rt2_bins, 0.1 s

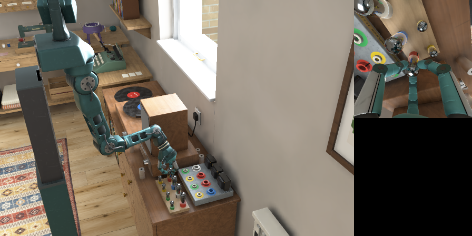R 461 27 77, 11 6 -99, -47 88 0, 25, tips 0 -21 152, 18 10 152, -18 10 152. Base. Camera -38 -1359 1295, 31 79 -52, 92 -38 -2

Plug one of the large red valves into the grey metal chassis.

0 128 128 132 128 128 128 240 128 129 127 127 127 127 129 128 127 128 128 128
